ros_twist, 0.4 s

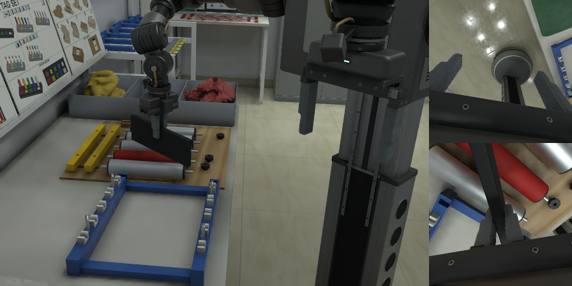R 286 -488 144, 0 0 -100, -100 -3 0, 14. L 564 287 452, 0 0 -100, 0 -100 0, 110. Base. Camera 1097 598 691, -64 -66 -39, -73 68 3

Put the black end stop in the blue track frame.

right_twist: {linear: {x: 0.046, y: 0.097, z: 0.002}, angular: {x: 0.01, y: 0.01, z: 0.69}}
right_gripper: {position: 0.000}
left_twist: {linear: {x: 0.000, y: 0.000, z: 0.000}, angular: {x: 0.00, y: 0.00, z: 0.00}}
left_gripper: {position: 0.110}
cmd_vel: {linear: {x: 0.000, y: 0.000}, angular: {z: 0.000}}
